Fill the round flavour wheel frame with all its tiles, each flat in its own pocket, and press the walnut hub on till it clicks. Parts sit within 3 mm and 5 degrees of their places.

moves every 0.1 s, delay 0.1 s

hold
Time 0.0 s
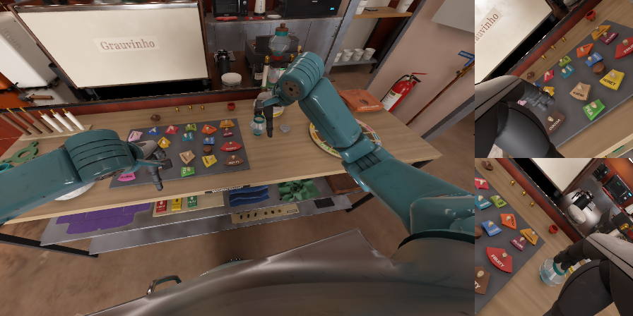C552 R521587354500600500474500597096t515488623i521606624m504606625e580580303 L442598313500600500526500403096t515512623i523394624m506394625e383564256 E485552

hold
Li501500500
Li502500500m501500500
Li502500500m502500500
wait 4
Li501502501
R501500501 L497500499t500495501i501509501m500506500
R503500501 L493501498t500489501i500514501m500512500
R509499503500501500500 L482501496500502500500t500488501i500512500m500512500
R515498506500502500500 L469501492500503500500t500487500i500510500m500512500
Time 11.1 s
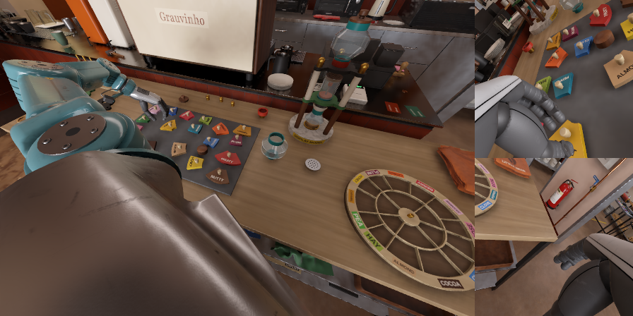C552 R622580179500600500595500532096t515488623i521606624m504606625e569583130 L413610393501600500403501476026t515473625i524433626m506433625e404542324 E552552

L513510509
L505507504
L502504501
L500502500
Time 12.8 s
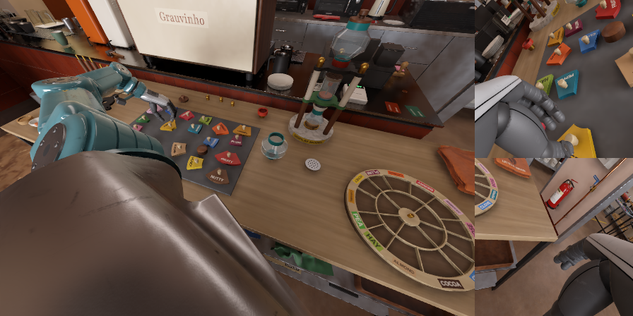C552 R622580179500600500595500531096t515488623i521606624m504606625e569583130 L418614396501600500403501476026t515473625i524433626m506433625e407550327 E552552

Le502513498
L500501500t500496500i500503500m500502500
L500507501t500493500i500506500m500508500e505510501
L500514501m500510500e507510504
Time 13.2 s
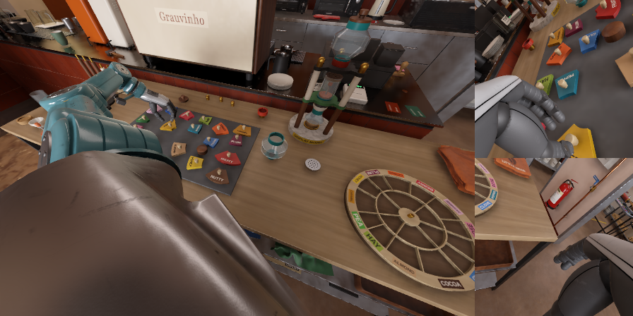C552 R622580179500600500595500532096t515488623i521606624m504606625e569583130 L418614396501600500403501476025t515473625i524433626m506433625e408555326 E552552

L500519501t500494500i500506500m500505500e508509505
L500518501t500497500e508507505
L501511501t500495499i499503499m500502499
L500504500t501492497i499504498m500504498
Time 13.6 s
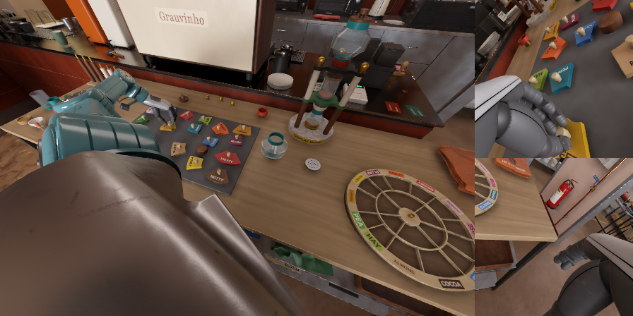C552 R622580179500600500595500531096t515488623i521606624m504606625e569583130 L418621396501600500403501476010t515466625i524440626m506441625e411559328 E552552

hold
Lm500504499
hold
hold
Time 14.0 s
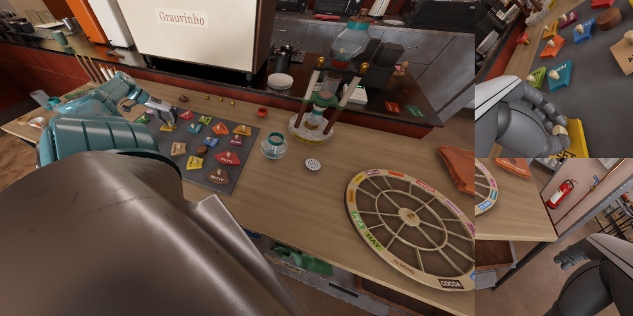C552 R622580179500600500595500532096t515488623i521606624m504606625e569583130 L418622396500600500403500476008t515464624i524441625m506442625e412559328 E552552

L500494500
L501486500
L505476497
L510467492
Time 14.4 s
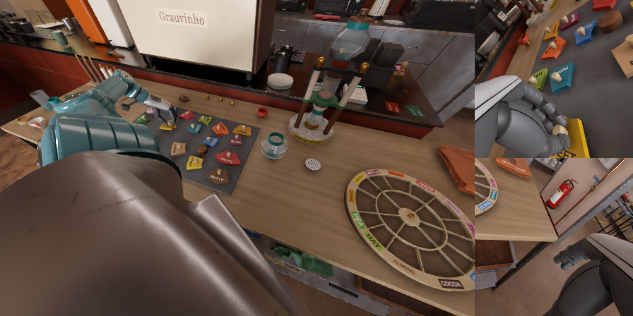C552 R622580179500600500595500532096t515488623i521606624m504606625e569583130 L418619396501600500403501476007t516464624i524441625m506442625e410558327 E552552

L519461484
L528458476
L538457469e481505471
L548457463e485505474
